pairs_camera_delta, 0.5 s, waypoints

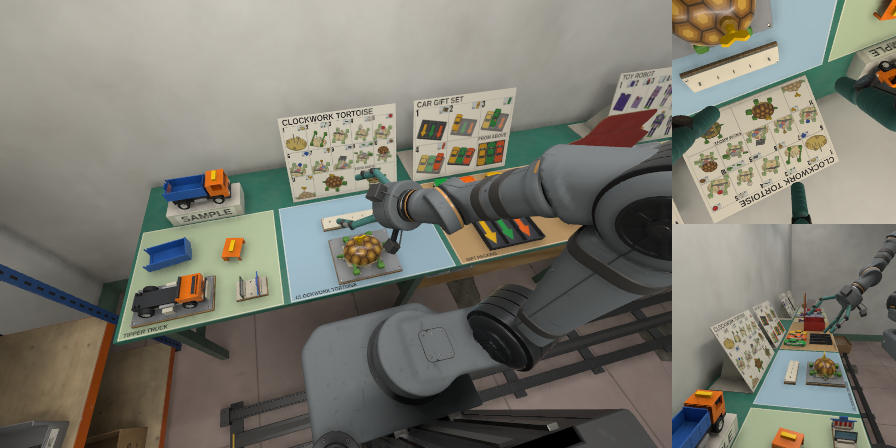R 60 -50 689, -43 -7 90, -74 60 -31, 128. Base. Head -13 54. Camera 769, 0 -58 -81

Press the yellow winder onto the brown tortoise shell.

position x=-6 y=-3 z=-3 rotation rx=+2.5 ry=-2.3 rz=+1.0 | base forward=+0 left=+0 turn_left=+0.0
